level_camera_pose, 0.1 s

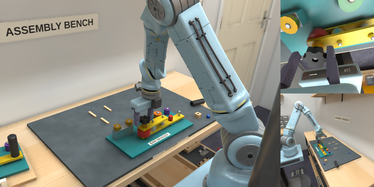R 58 521 852, -1 100 0, 76 1 65, 52. Base. Camera 622, 2 44 90, 100 -5 0
R515630463499600500576501565052 B500500500

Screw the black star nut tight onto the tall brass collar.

R513630464499600499538501592052
